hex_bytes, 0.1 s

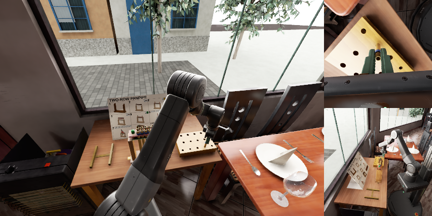R 294 657 545, 0 100 0, -47 0 -88, 10. Base. Camera 766, 0 59 81, 100 0 0

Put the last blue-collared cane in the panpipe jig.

7F080E718800800800EEF800800800
